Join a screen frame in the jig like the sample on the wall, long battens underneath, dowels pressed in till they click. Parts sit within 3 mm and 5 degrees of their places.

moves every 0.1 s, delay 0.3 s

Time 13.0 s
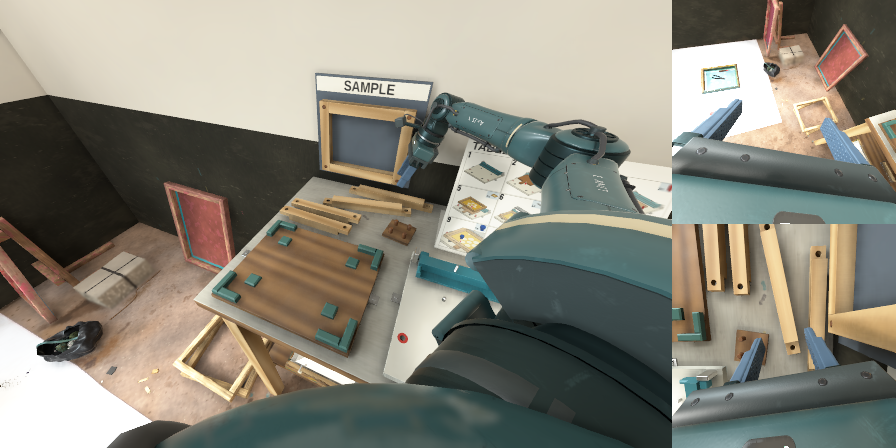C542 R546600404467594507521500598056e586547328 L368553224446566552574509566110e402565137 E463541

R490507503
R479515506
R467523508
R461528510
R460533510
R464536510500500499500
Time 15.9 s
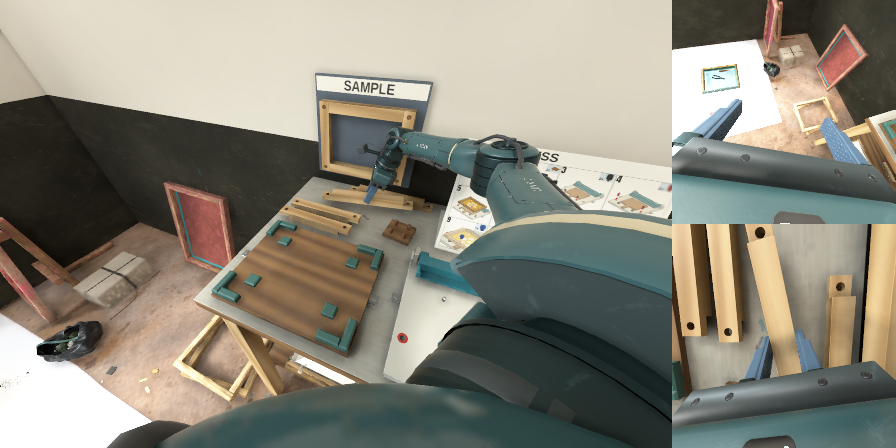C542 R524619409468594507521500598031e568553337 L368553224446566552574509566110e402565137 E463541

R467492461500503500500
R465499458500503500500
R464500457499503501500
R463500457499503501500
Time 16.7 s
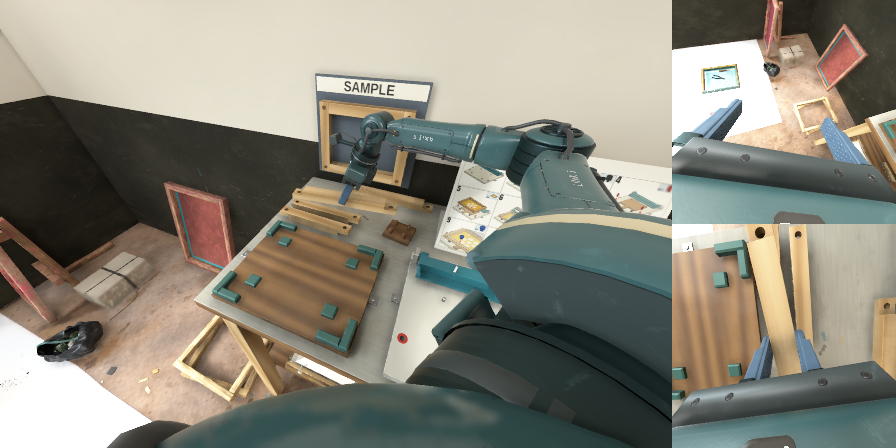C542 R503605385468594509527500596031e579547332 L368553224446566552574509566110e403565136 E463541

R464501457499503501500
R465500458499503500500
R465500458500503500500
R465500459500503500500
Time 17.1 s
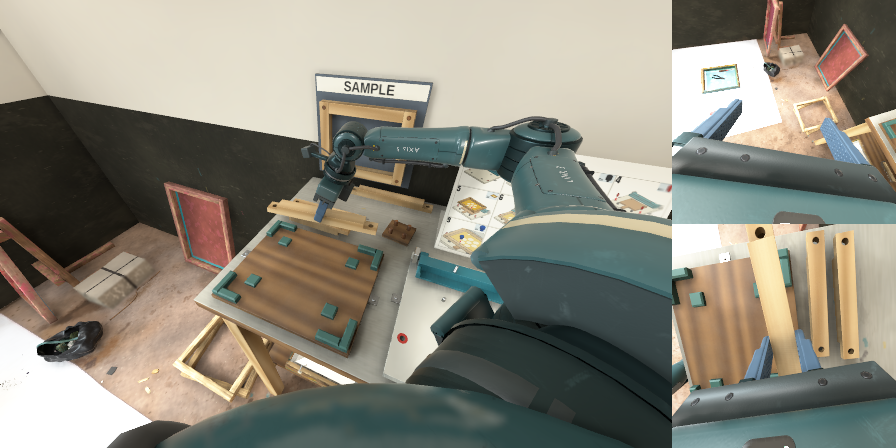C542 R488605367469594510531500595031e574546335 L368554224446566552574509566110e403565136 E463541

R466500459500503500500
R469500462499502500500e465498510
R473500468499502500500e468497507
R480500478e476498504
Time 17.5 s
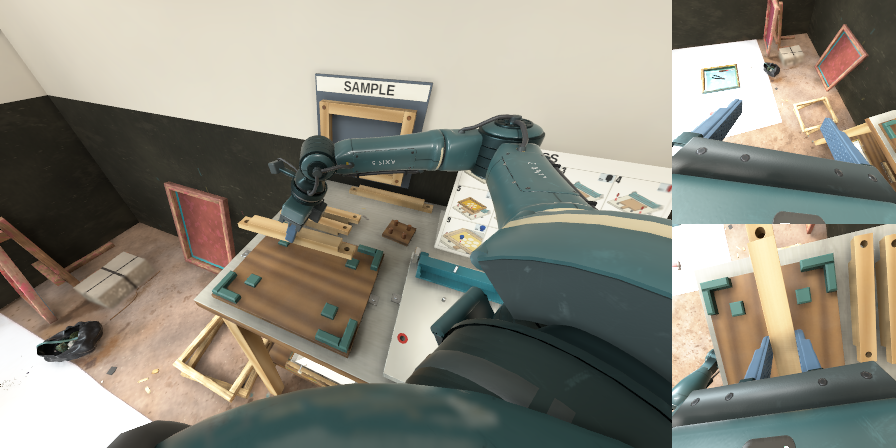C542 R471605347469594512535500594031e563546339 L368553224446566552574509566110e403565136 E463541

R488500485500501501500
R495500493
R499500498500500500500
hold
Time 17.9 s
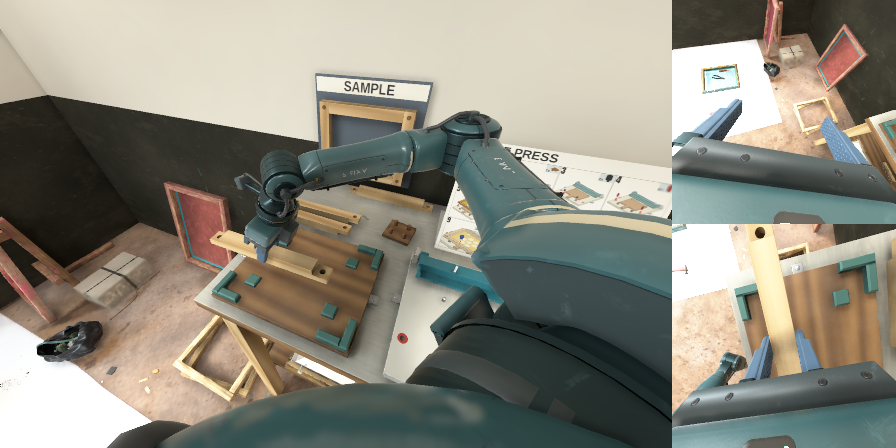C542 R460605333470594512538500592031e550546342 L368553224446566552574509566110e403565137 E463541

hold
hold
R506506491
R512514481500500499500
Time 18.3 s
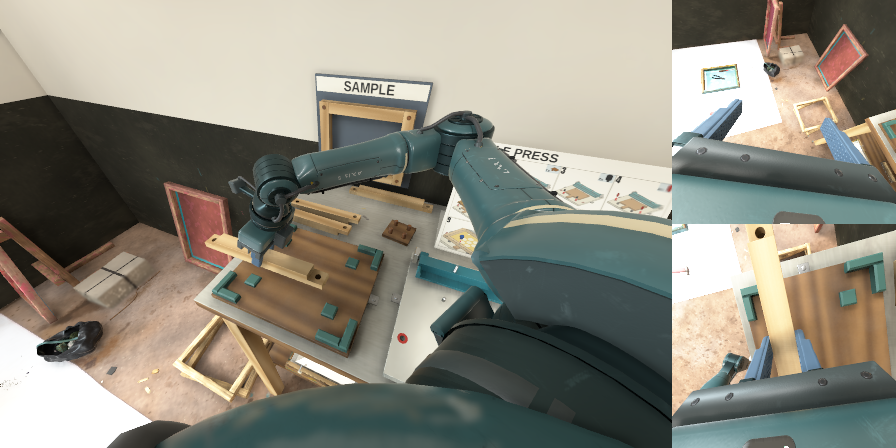C542 R459605331469594512538501592031e548546342 L368553224446566552575509566110e403565136 E463541

R519521471500500498500
R521524467500500497500
R519526471
R513524480500500499500e499509499
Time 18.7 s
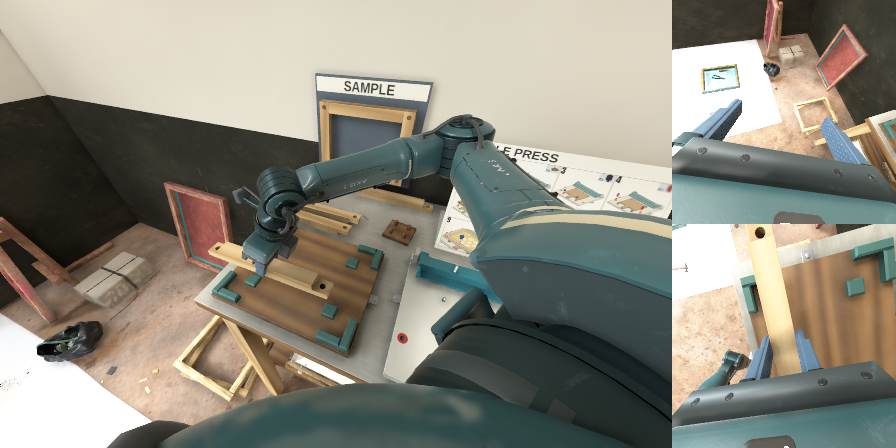C542 R462609326470595512538500592031e549547342 L368553224446566552575509566110e403565136 E463541

R507520490
R501516497
R499510500
R498505501
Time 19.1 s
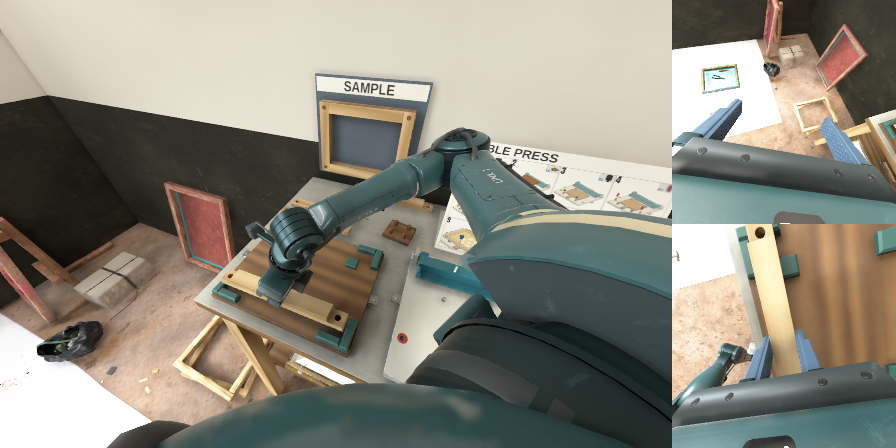C542 R469618316472595513539499592031e550552341 L368553224446566552574509566110e403565136 E463541

R498503501
R498503501
R500503500501500501500
R501504499501500502500
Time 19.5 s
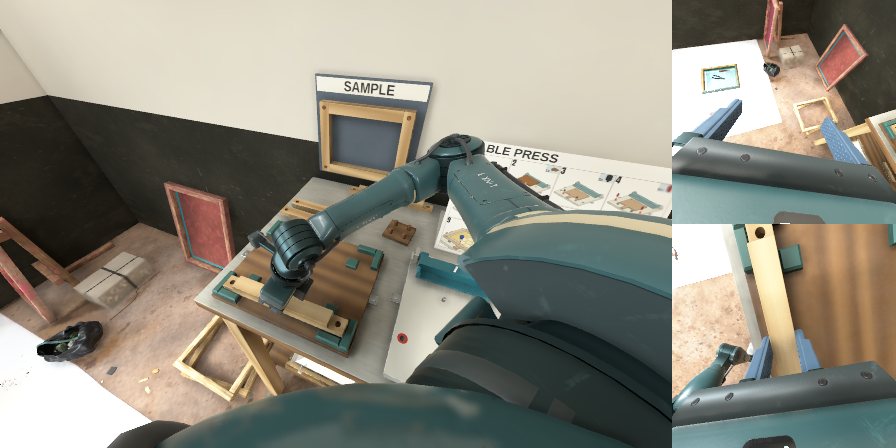C542 R469623316472595513539499592031e550554341 L368554224446566552575509566110e403565136 E463541

R502505499
R501505500
R501504500
hold
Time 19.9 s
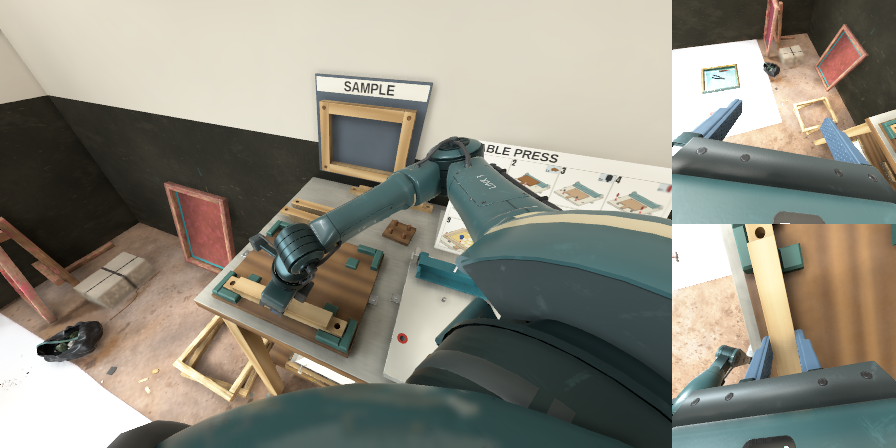C542 R468625316471595514539499592031e550555341 L368554224446566552574509566110e403565136 E463541

hold
R501501500500500500519
hold
hold
hold
